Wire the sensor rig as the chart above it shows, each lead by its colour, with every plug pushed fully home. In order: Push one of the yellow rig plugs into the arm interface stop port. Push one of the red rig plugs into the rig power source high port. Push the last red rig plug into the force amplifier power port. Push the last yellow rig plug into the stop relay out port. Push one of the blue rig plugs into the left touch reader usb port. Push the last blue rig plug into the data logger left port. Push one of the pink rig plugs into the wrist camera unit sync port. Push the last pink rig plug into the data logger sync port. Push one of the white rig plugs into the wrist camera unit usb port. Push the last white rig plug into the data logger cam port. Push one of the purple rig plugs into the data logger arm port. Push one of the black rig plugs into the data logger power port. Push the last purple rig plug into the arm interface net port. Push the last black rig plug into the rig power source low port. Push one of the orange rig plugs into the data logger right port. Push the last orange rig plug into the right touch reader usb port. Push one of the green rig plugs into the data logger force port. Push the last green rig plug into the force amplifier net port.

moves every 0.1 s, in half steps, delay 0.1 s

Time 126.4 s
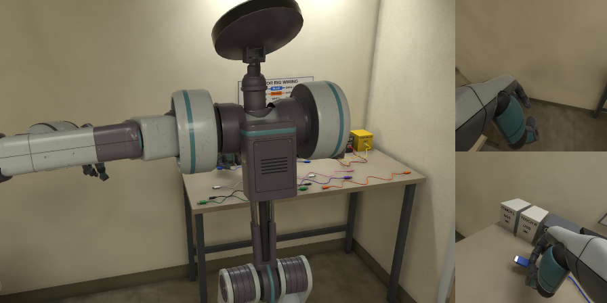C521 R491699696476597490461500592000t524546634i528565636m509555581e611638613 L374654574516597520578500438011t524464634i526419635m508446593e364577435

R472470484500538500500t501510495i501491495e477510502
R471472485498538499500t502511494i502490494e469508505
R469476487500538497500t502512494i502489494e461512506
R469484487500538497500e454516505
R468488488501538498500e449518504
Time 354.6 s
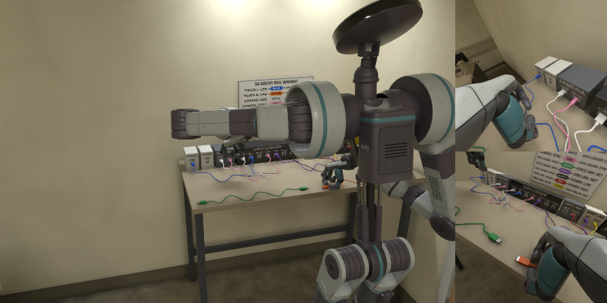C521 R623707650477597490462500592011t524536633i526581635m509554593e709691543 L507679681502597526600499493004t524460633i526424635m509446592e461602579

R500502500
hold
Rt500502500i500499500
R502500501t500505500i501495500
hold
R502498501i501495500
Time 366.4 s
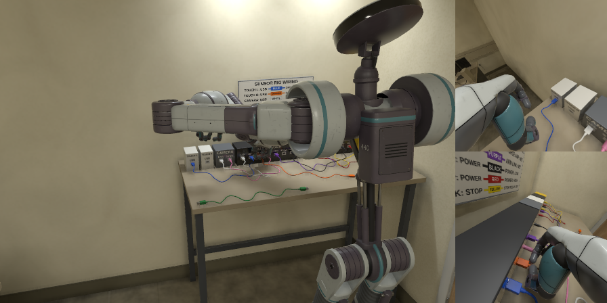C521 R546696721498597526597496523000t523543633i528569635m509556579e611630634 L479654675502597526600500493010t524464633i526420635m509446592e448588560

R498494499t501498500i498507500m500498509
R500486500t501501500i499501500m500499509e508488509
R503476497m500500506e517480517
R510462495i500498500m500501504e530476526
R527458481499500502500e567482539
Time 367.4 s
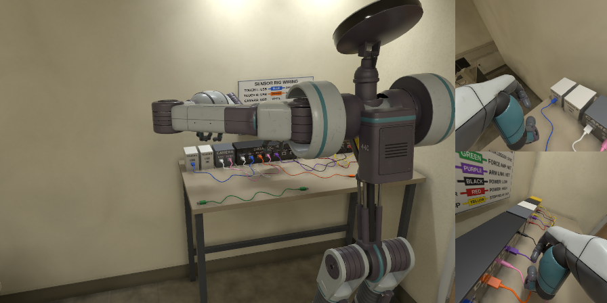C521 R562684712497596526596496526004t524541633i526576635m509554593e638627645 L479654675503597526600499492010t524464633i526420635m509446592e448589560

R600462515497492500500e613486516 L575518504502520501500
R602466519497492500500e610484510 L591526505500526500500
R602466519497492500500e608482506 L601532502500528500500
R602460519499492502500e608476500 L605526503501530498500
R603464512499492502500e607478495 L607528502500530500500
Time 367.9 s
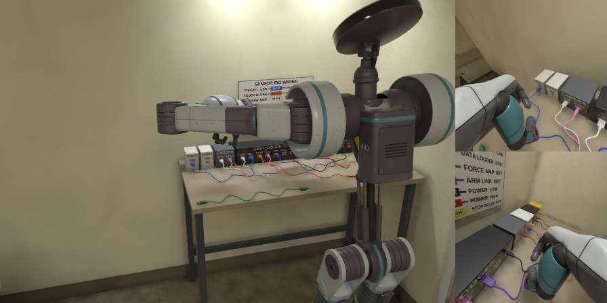C521 R588675716494597525594498534004t524541633i526576635m509554593e668624649 L501660676507597525596501471010t524464633i526420635m509446592e451591565

R603466507499492502500e607480489 L607528502500530500500
R602466501499492502500e605478485 L605530503498530499500
R600464497499492502500e606476481 L607530505500530497500
R602466495500492500500e604476474 L607528505501530498500
R603466494500492500500e603476470 L607528502501530498500
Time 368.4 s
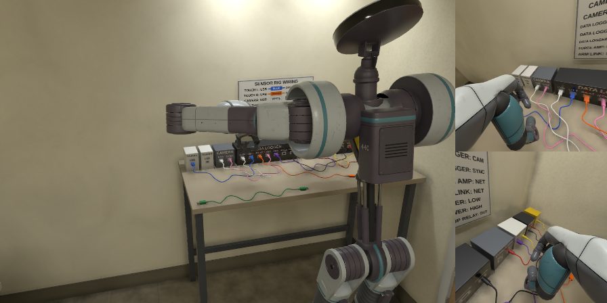C521 R614666717490597524591499541004t524541633i526576635m509554593e695619646 L529667676513597522585500447010t524464633i526420635m509446592e457595576

R602462495499492502500e601472466 L605526503501530498500
R600466494499492502500e596472462 L605530503500530500500
R595468494499492502500e591472459 L607528505500530500500
R589468495499492502500e582472460 L608522506500530500500
R576474494499494502500e568476464 L608520503500530497500
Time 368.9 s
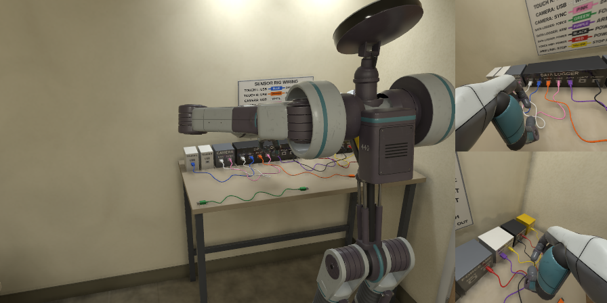C521 R639657715488597523588500548004t524541633i526576635m509554593e721612636 L557674677518597517568500426010t524464633i526420635m509446592e467600588

R559480496500496500500e553482469 L608516503500530497500
R533486499 L608510503501530498500
L610510505500530500500e553510546
R500502500 L610512505500530500500e555508547
L610508507501530498500e556504545
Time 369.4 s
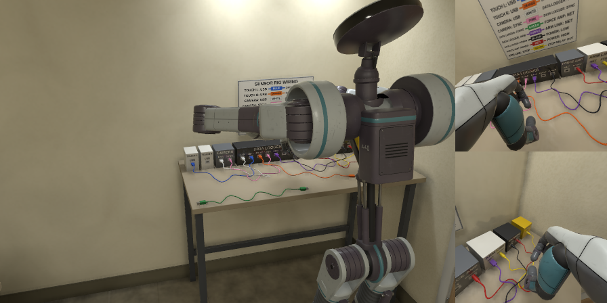C521 R650654714487597523587500550004t524541633i526576635m509554593e732608630 L585678678522597511545500411010t524464633i526420635m509446592e480604600

L611508503500532497500e557506544
L611506503501532498500e560506541
L611506503500530500500e563506541
L610508505500530500500e567506539
L610512505500530497500e568508537
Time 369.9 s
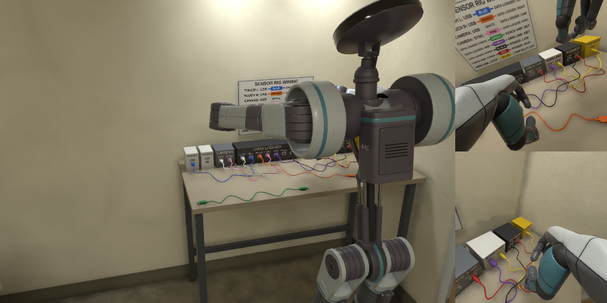C521 R650653715487597523587500550004t524541633i526576635m509554593e732608630 L614680678525597505519500402010t524464633i526420635m509446592e496605612

L607516505500530497500e568508535
L600532504501528498500e567518529
L590548503501526498500e565528522
L570562502501520498500e555538513
L550562503501514498500e544538507
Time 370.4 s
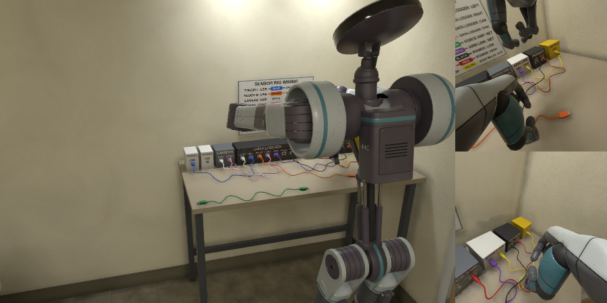C521 R650654715487597523587500550004t524541633i526576635m509554593e732608630 L640688679525597498494500400010t524464633i526420635m509446592e514608621

L533554502501510498500e533534502
L526540501501506498500e524526500
L511524502
hold
L497502500500500500500
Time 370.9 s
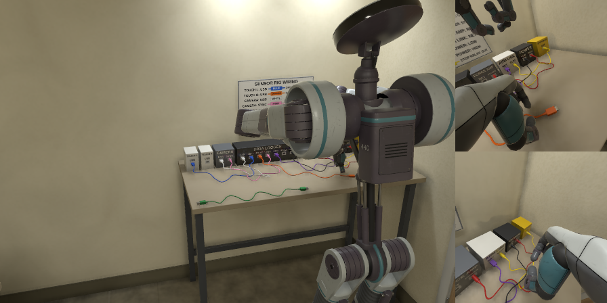C521 R650654715487597523587500550004t524541633i526576635m509554593e732608630 L647699679525597497488500401010t524464633i526420635m509446592e523615622

hold
L500500500
hold
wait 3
L516510500500502500500
L533520499
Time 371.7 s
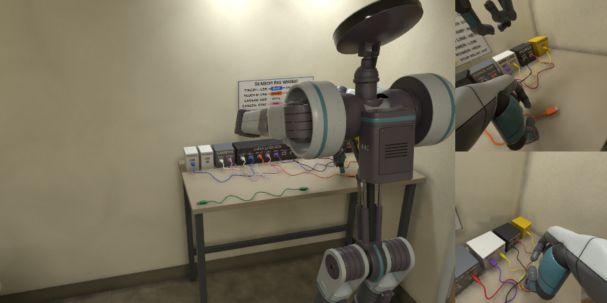C521 R650654715487597523587500550004t524541633i526576635m509554593e732608630 L647699679525597497487500401010t524464633i526420635m509446592e523615622

L544534498500504500500
L540538500e537524503
L524536500e526520501
L507526501e513516498
L500514500e503510497
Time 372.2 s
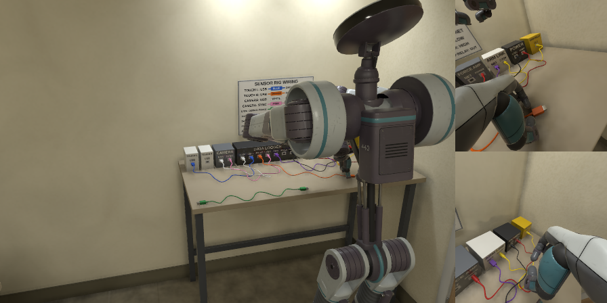C521 R650654715487597523587500550004t524541633i526576635m509554593e732608630 L656707679525597496485500401010t524464633i526420635m509446592e531621623

L498506499e500504497
hold
hold
hold
Lt500501501
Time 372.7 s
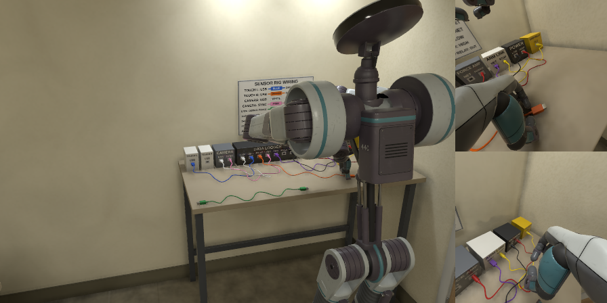C521 R650654715487597523587500550004t524541633i526576635m509554593e732608630 L656708679525597496485500401010t524463633i526420635m509446592e532622622

Lt500497501i500503500
L499500502t500496501i500505500
hold
Lt500497500i501505500
Lt500498500i501505500
Lt500498500i501505500
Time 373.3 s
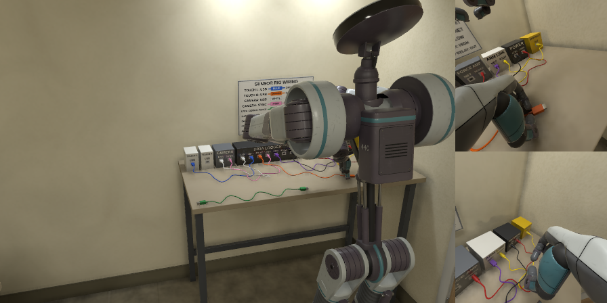C521 R650654715487597523587500550004t524541633i526576635m509554593e732608630 L656708679525597496485500401003t524459633i527425635m509446592e531622622

Lt500497500i500505500
Lt500501500i500501500
Lt500498499i500503498m500500499
Lt500495497i501505496m500501496
Lt500493497i501507496
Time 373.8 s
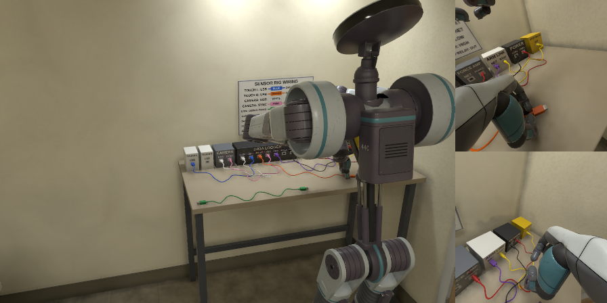C521 R650654715487597523587500550004t524541633i526576635m509554593e732608630 L656708679525597496485500401000t524458633i527429636m509446592e531622622

Lt501493497m500500496
Lt501494498i501506498m500500496
Lt500497500i500503500m500500496
Lt500499501i500501501m500500496
Lt500499500m500500496
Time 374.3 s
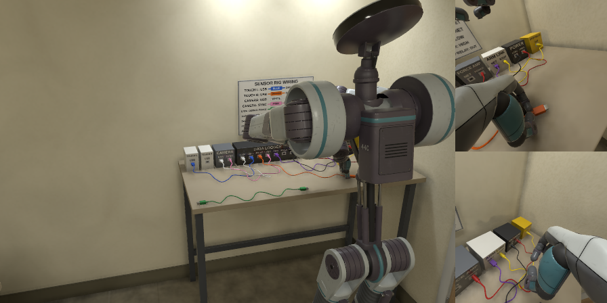C521 R650654715487597523587500550004t524541633i526576635m509554593e732608630 L656708679525597496485500401000t524454632i528434634m509446586e531622622

Lt500498499i500502499
Lm500499497
hold
hold
R489478498506500502500
R475456495515500505500
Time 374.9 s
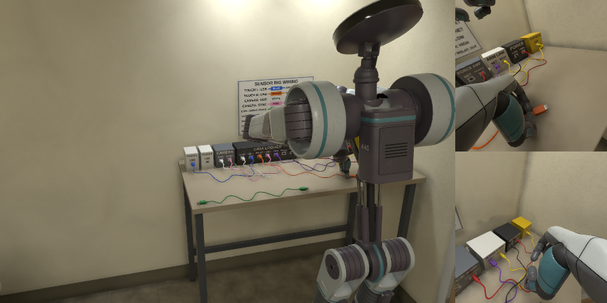C521 R650654715487597523587500550004t524541633i526576635m509554593e732608630 L656708679525597496485500401000t524454632i528434634m509445581e531622622

R465434491525500505500 Lt500497499i500503499
R458426488527498505500e495486506 Li500502500
R457420489529498506500e491484511
R457424492528500508500e488486514 Lt501496499i501503499m500499499
R464440493523500507500e487492512 Lt501498499
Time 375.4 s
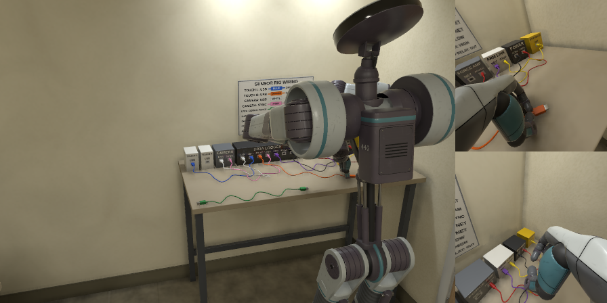C521 R641637713483589541587494550004t524541633i526576635m509554593e731605632 L656708679525597497485500401000t524454632i528434635m509445581e532621622

R470448495520500504500 L499496502t501497499
R484470497 L497480500i500504498
R494490498 L493462499t500497499i500503499
L482438503500494500500e475462505
L470422504498490499500m500500501e466452505
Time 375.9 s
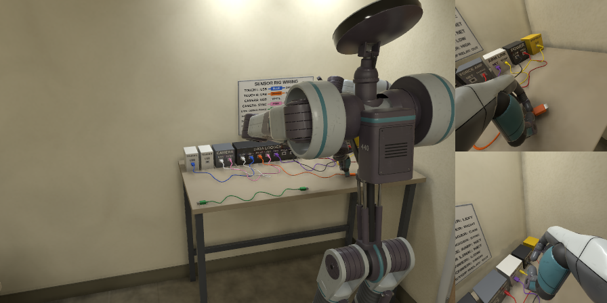C521 R635626712480582553587490548004t524541633i526576635m509554593e729604634 L655705679525597496486500401000t524454633i528434635m509444580e530620623

L455412503498486499500t500496498e455448501
L439416503500484500500i501504498m500501500e447452497
L421428506500476500500t501495498m500500499e440460490
L405452506499470502500t501494497i501506497e433474482
L395476505499466502500t501493497e432488475
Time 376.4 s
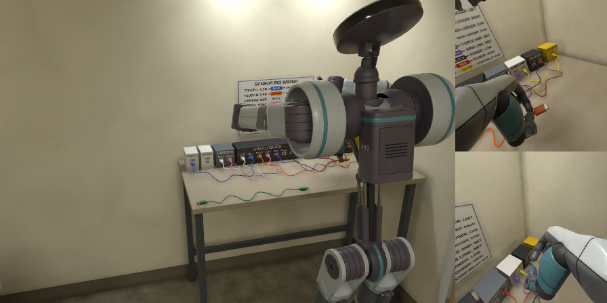C521 R635626712480582553587490549004t524541633i526576635m509554593e729604634 L642684680526596501500501400000t524454633i528434635m509445580e518608622

L388488507499466502500i501507496m500500499e433494471
L386494507500466500500e435496468
L386496507500466500500t501492497e437498466
L388496507499464502500e442498466
L388498507499464502500e445498466
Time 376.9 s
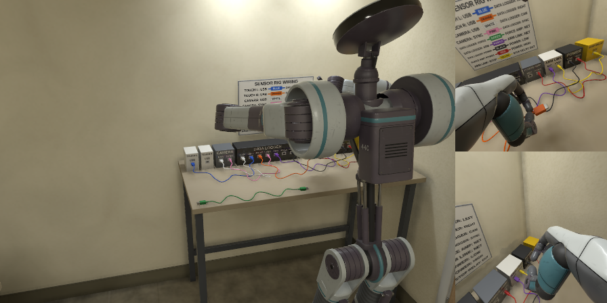C521 R635626712480582553587490549004t524541633i526576635m509554593e729604634 L614680682526596508529500404000t524454633i528434635m509444579e500607614

L387496508499464502500e448496466
L387498506499466502500e448496466
L387498506499466502500e451496465
L386498507500464503500e453496465
L387496508500464503500e458494463
